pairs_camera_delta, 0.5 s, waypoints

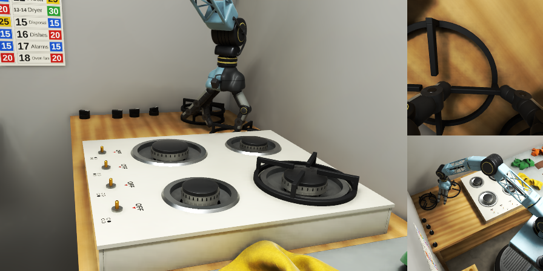R 63 -41 1235, -4 95 30, -89 -17 42, 71, tips 0 -48 176, 30 123 158, 0 46 178, -30 123 159. Camera 365, 4 -95 -30

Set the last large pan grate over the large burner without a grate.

position x=+0 y=+0 z=+0 grip=-18 thumb thumb_x=+0 thumb_y=+32 thumb_z=-9 index index_x=+0 index_y=-14 index_z=+11 middle middle_x=+0 middle_y=-47 middle_z=-16 ring ring_x=+0 ring_y=-13 ring_z=+10
